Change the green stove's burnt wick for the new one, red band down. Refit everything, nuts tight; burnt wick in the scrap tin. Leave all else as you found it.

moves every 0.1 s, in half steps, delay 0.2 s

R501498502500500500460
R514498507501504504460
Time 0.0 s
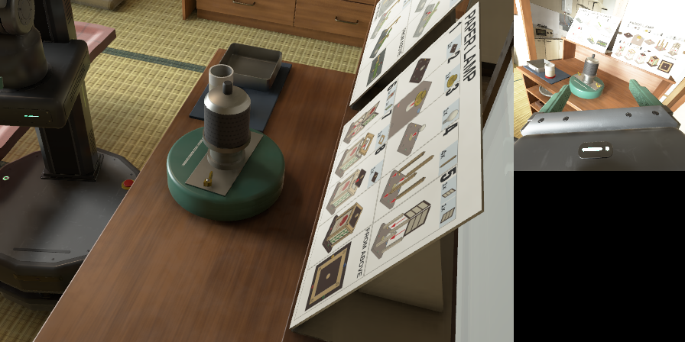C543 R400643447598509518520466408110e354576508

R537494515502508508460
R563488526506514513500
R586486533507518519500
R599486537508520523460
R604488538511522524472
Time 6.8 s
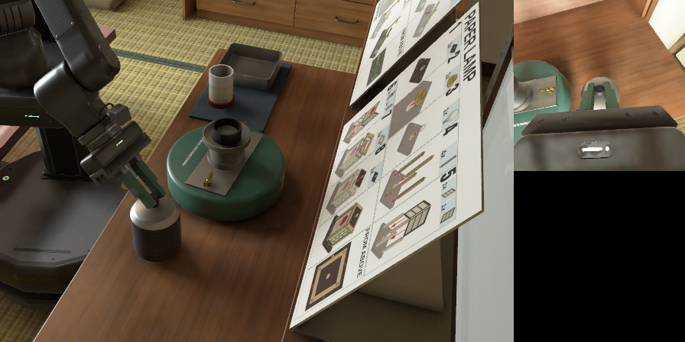C543 R463684426562570464450500413017e397581511

hold
hold
R499496502500500500500
hold
hold
hold
R498498501500500500519
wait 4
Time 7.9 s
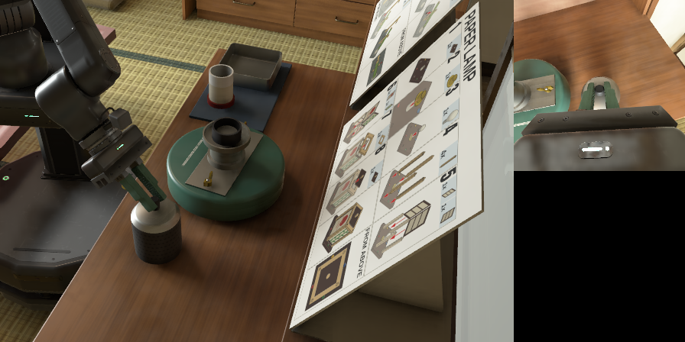C543 R463685426562570464450500413017e397581511

hold
R495490505
R488472509
R483456513500494500500
R485456512501480504500
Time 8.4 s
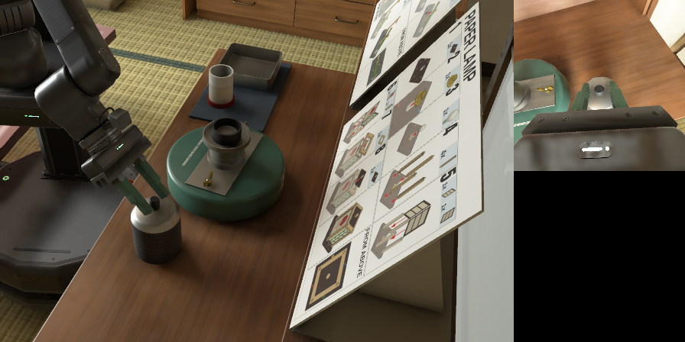C543 R463684427562570464450500413036e396579513

R493466512504466507500
R505484517505454511500
R513498524504440514503
R517506531501422518500
R518508537497410521500
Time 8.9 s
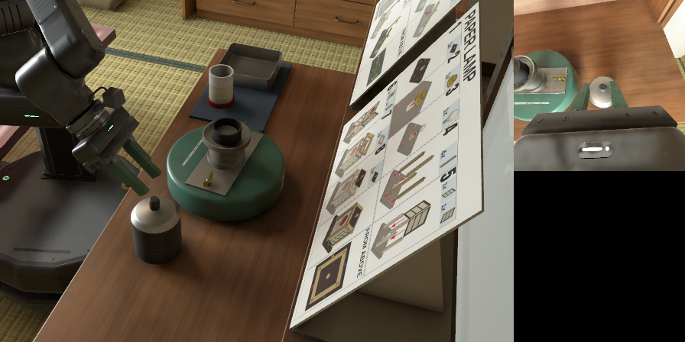C543 R461676431565575484477500403036e394580510

R521510538496408522500
R520512536494408522500
R517512533489406520500
R517512531486406516500
R516514529481406515500
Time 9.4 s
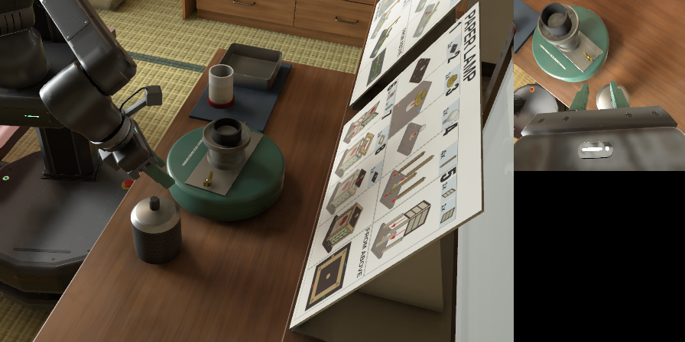C543 R467679439541587528557500418039e407593501

R517514526480408512500
R519512524479408508500
R520512521478406502500
R522514521477406498500
R524512518476408494500
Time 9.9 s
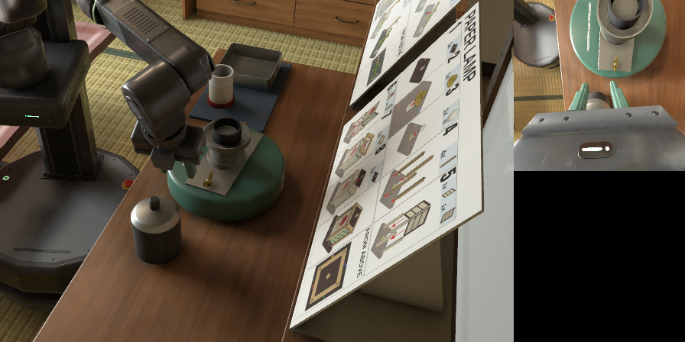C543 R472683446503595530600500492039e421602504

R526510518477408492500
R528510519480408489500
R528512519484412486500
R525508516488424485500
R518504514492444488500
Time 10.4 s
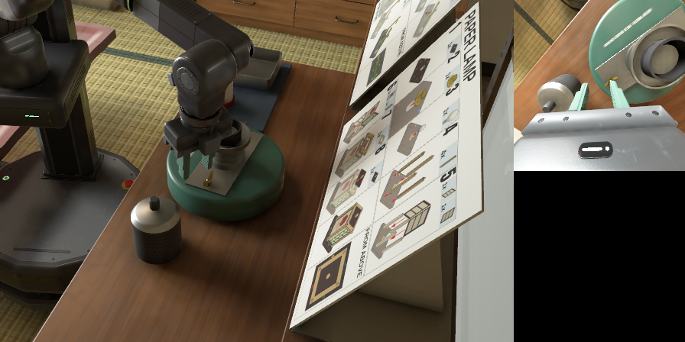C543 R479687450493600507570500572039e426597514

R511502510495466491500
R503500505497486497500
hold
R501498502500500500500
hold
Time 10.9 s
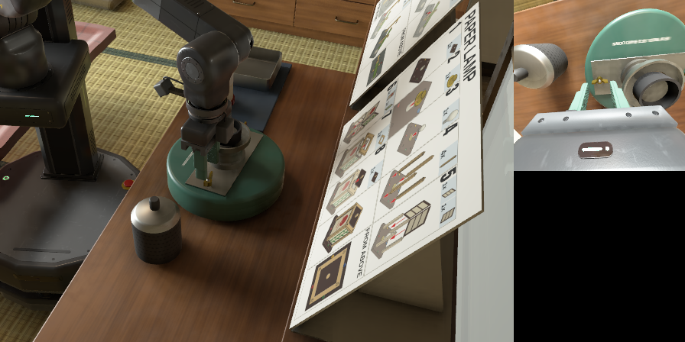C543 R483688453500600500539500592039e425595516

R498504501
R498520501
R499532502499500498500
R499534502
R499526502500500500485
